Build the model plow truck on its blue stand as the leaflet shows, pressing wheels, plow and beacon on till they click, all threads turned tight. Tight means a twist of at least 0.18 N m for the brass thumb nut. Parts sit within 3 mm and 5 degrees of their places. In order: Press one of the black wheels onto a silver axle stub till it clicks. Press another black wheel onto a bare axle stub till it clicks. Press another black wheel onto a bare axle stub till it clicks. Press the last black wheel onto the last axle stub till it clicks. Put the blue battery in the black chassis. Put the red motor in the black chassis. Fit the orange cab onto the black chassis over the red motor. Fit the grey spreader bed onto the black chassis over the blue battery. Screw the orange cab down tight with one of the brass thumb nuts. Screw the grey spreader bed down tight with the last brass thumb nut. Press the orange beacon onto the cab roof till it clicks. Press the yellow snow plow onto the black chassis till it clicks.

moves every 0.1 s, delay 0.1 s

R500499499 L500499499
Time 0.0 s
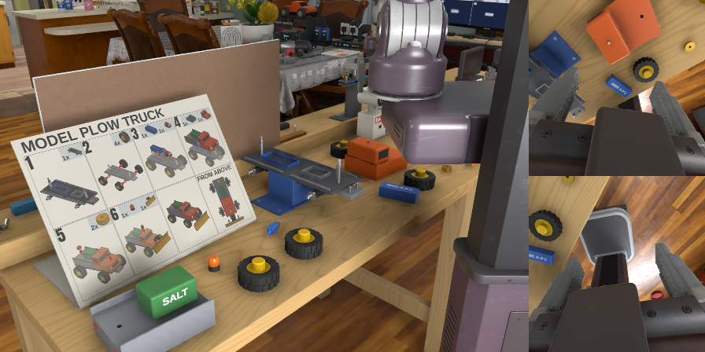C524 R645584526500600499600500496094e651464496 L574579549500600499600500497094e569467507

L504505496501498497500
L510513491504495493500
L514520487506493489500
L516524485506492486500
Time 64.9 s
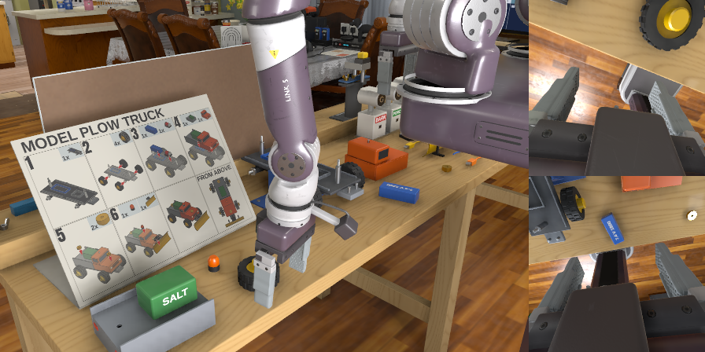C524 R577572524501600500572500569094e603452507 L507621409490599512559497580092e510494401

L499487526512517516500e510500490
L501488523511513512500
L501490517508509508500
L502494510504505504500
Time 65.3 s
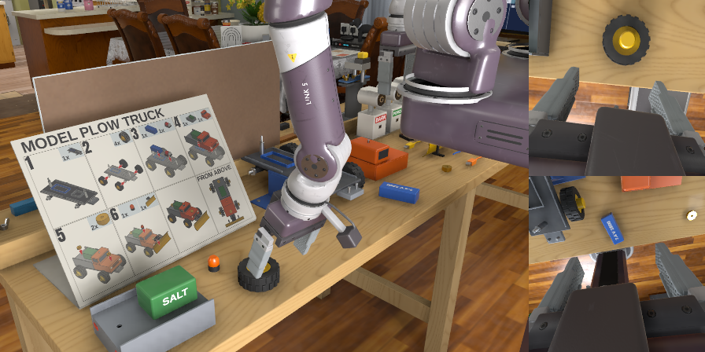C524 R578572524501600500572500569094e603452507 L506615420474591533578500563092e514494397

hold
L501498500501500501500
hold
hold
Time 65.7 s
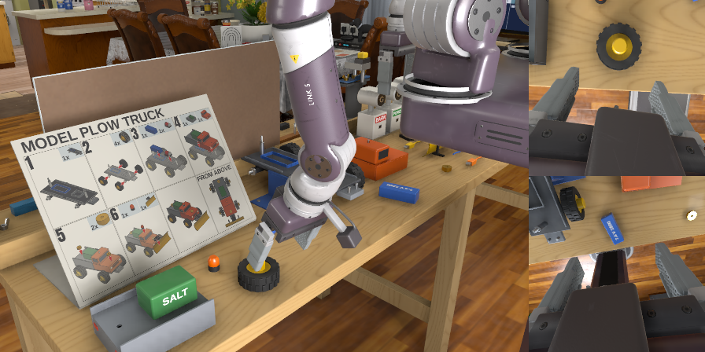C524 R577572524501600500572500569094e603452507 L507615421473590535579500562092e515494396

L500501501504500503500
L500502502509500507500
L499503502512500509500
L499503502513500510500
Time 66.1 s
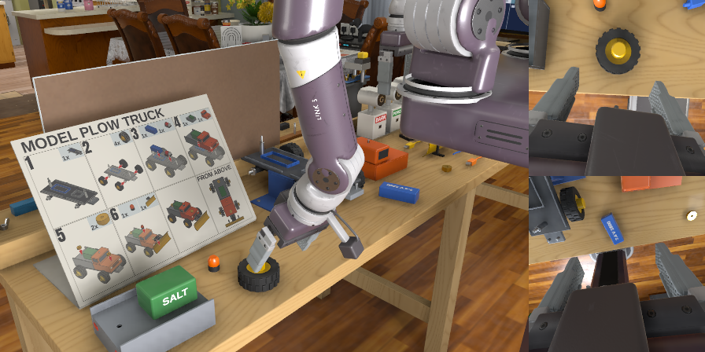C524 R577572524501600500572500569094e603452507 L506615421467584542579500562092e516497392

L499503502513500511500
L500503503514500511500
L500502503514500511500
L499502502514500511500
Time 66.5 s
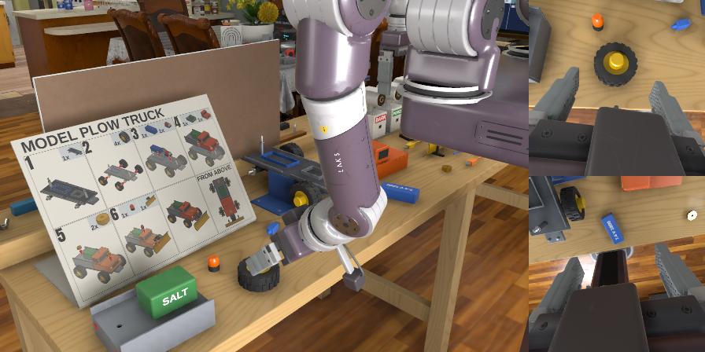C524 R578572524501600500572500569094e603452507 L505617422453565560579500562092e522513376

L500502502514500511500
L500502502513499511500
L500501502512499510500
L501500502510500507500
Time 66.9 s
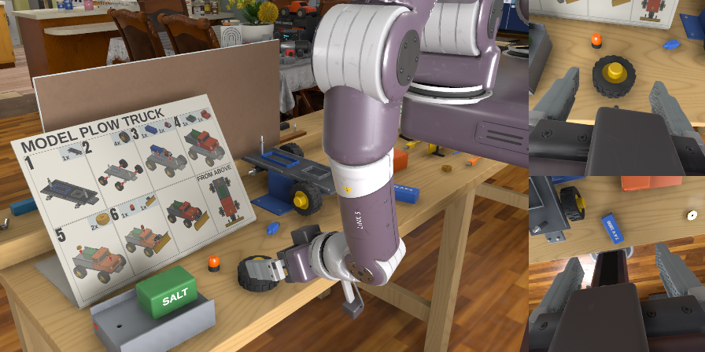C524 R578572524501600500572500569094e603452507 L504618423445545570578500562092e527524370

L501500501505500504500
hold
hold
hold
hold
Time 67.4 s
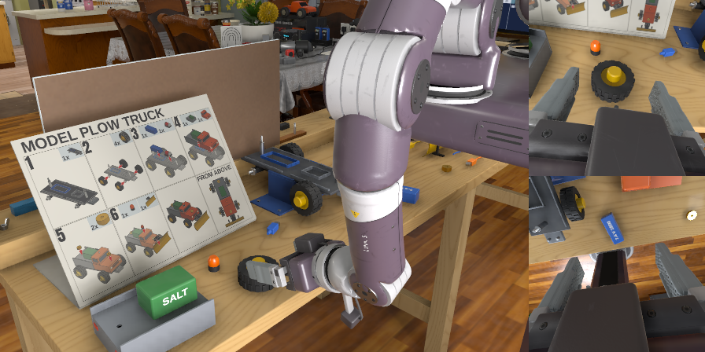C524 R578572524501600500572500569094e603452507 L504619423443537573579500562092e529530367

hold
L500500501
hold
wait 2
L497503505503500503500
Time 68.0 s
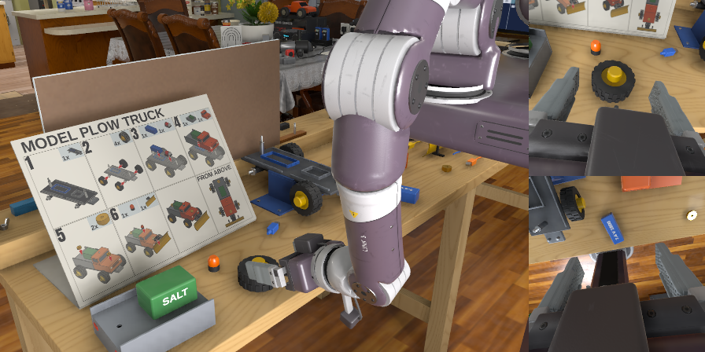C524 R578572524501600500572500569094e603452507 L504619423443538573578500562092e529530368

L493507510507500505500
L491511512509500507500
L490513513510500509500
L490513513511500509500
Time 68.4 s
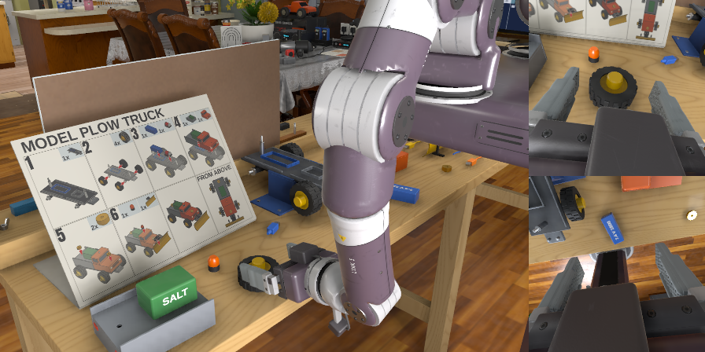C524 R578572524501600500572500569094e603452507 L500624428440522577579500562092e527544372

L492512512510500508500
L494510511508499507500
L495508509507499505500
L498504505504500503500
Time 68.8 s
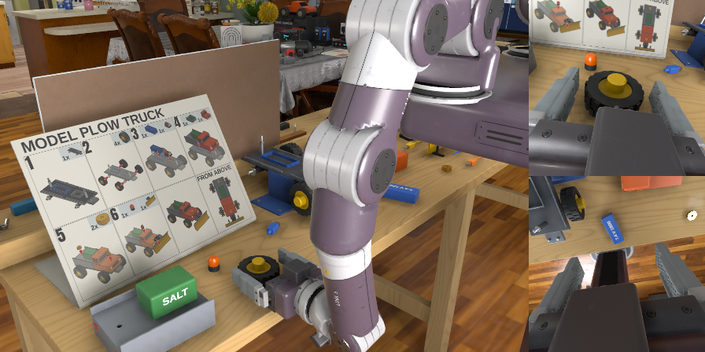C524 R578572524501600500572500569094e603452507 L497628432439506579579500562092e526555378

L500501501
hold
hold
L501499501500499500460
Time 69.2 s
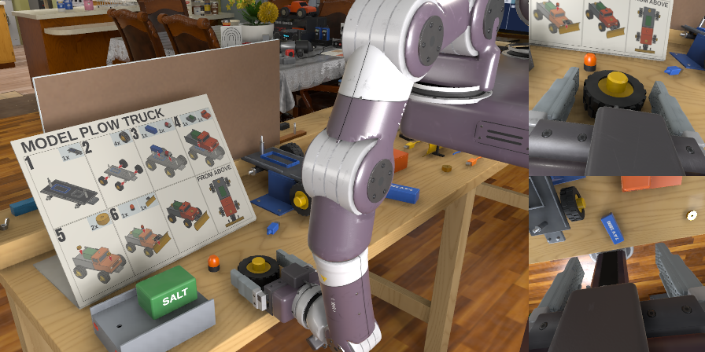C524 R578572524501600500572500569094e603452507 L496629433439503579579500561092e526559380

L501499501500500500460
L501499501500500500460
L501499500500500500490
L501497500500500500490
L501487502500500498490
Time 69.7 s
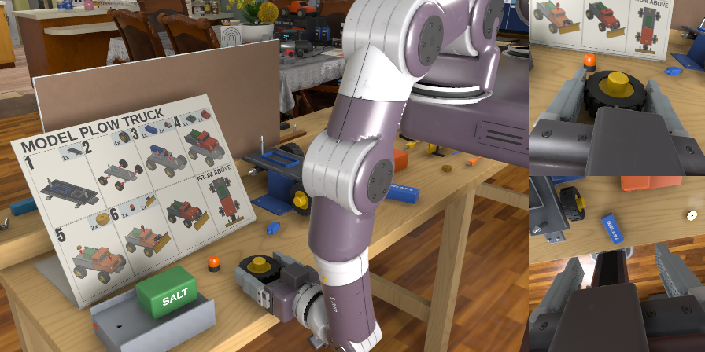C524 R577572524501600500572500569094e603452507 L496629433438503579579500562075e526559380

L502477505501500495500
L505475514502499490500
L508478524504499485500
L509482529505498483500
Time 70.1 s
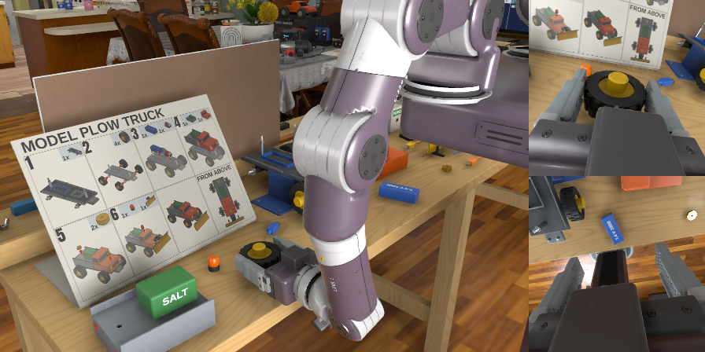C524 R578572524501600500572500569094e603452507 L498620437438510578577489563075e520547381

L510486531504498482500
L511488532504497482500
L511489532504496482500
L511490533504496483500
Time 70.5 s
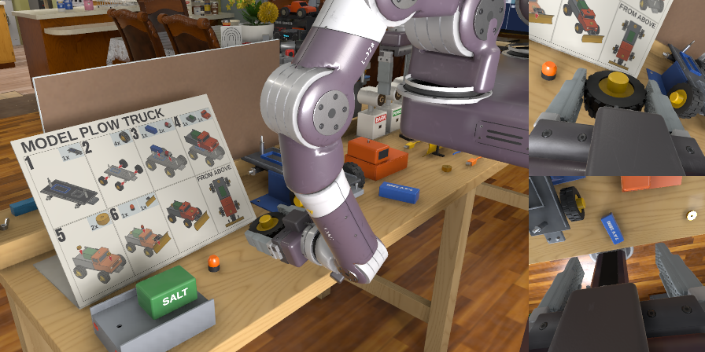C524 R577572524501600500572499569094e603452507 L501615449439521576569467564075e513540390

L510490534504496483500
L509492534504495483500
L507493535503494483500
L504494535503494483500
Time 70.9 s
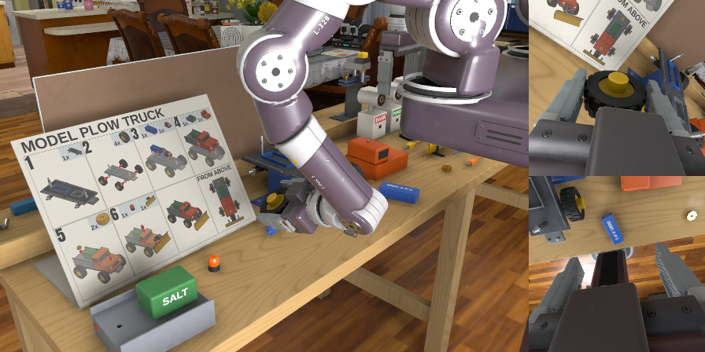C524 R577572524501600500572499569094e603452507 L505611464441534574553447566075e503534419

L501494536503493484500
L498495535503492484500
L496497535503492483500
L492499534503492483500
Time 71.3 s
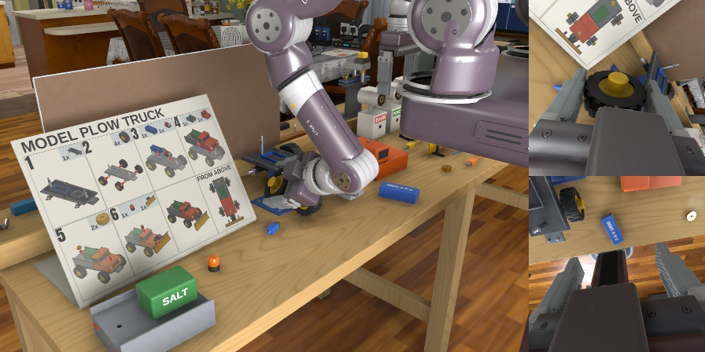C524 R578572524501600500572500569094e603452507 L505609481444547568526432568075e512520461

L489500532503491484500
L487501531502490484500
L485502530502490484500
L483503529502490484500
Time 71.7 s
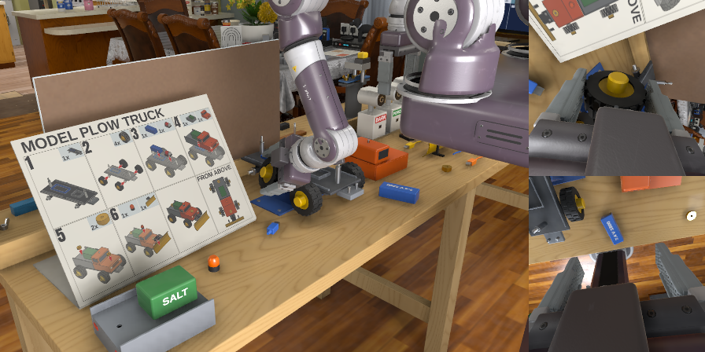C524 R578572524501600500572500569094e603452507 L500610493447557563502426568075e517512471

L483504528501490485500
L483505527501489485500
L484505525501489486500
L490502515501494492500
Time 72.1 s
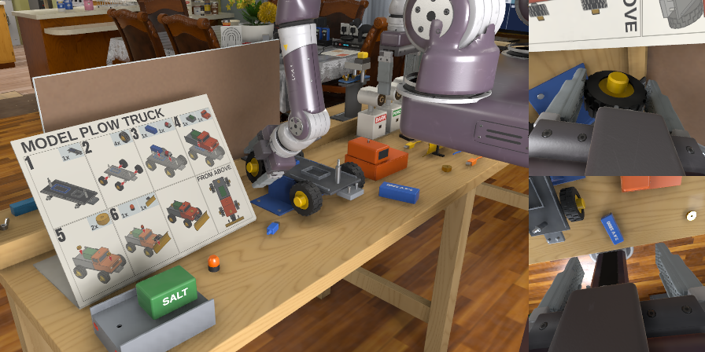C524 R578572524501600500572500569094e603452507 L492613506452567557473427564075e519505476

hold
L501499499500500500500
hold
L501499500
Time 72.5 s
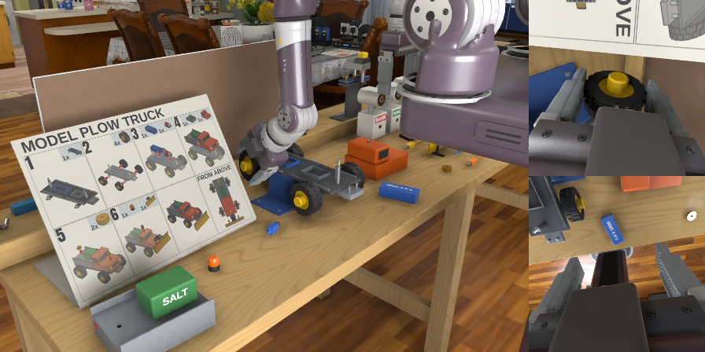C524 R578572524501600500572500569094e603452507 L490614510454570554465429561075e519504477

L500499501500500499500
L496501505500498497500
L491503509500495494500
L489508513500493491500
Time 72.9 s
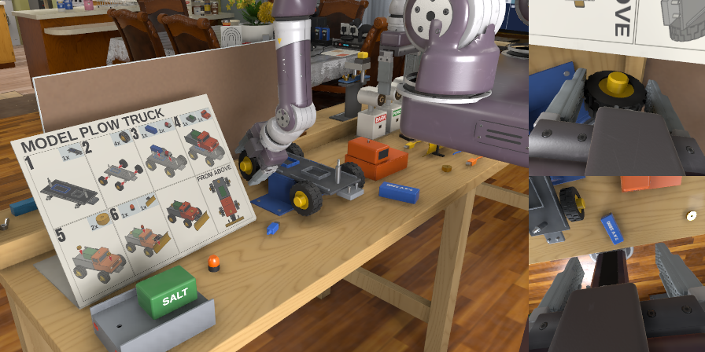C524 R578572524501600500572500569094e603452507 L489614512455571554462430561075e519504477

L488511515500493490500
L489513513500495493500
L492513509500497496500
L496507504501498499500
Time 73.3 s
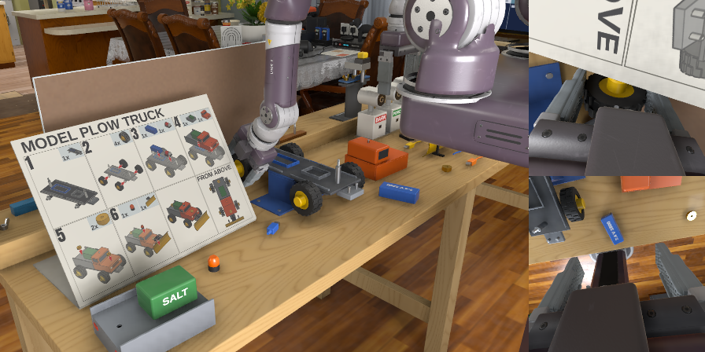C524 R578572524501600500572500569094e603452507 L483619518459577549448436557075e517507478

L499500501501499500500
hold
hold
hold
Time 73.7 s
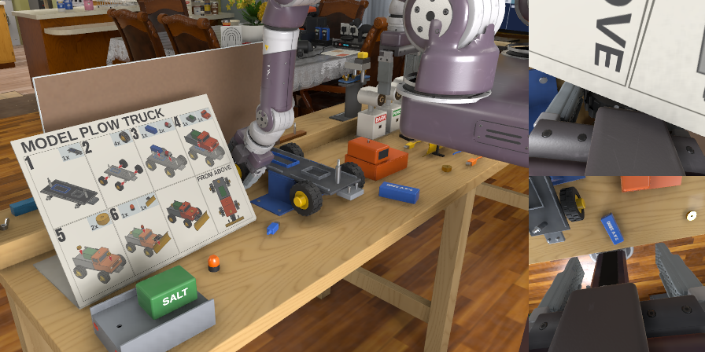C524 R578572524501600500572500569094e603452507 L482621519460577549446437555075e517509478

hold
L502507500
L503513501500501499500
L503509501
